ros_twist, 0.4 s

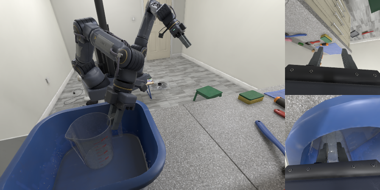R 649 -225 107, 11 -47 -88, 98 22 0, 22. L 442 327 254, 59 32 -74, -55 83 -8, 48. Camera 1020 -298 423, -76 41 -51, 51 86 -7

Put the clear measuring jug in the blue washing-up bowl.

right_twist: {linear: {x: 0.001, y: 0.001, z: -0.003}, angular: {x: 0.00, y: 0.00, z: 0.00}}
right_gripper: {position: 0.046}
left_twist: {linear: {x: 0.000, y: 0.000, z: 0.000}, angular: {x: 0.00, y: 0.00, z: 0.00}}
left_gripper: {position: 0.048}
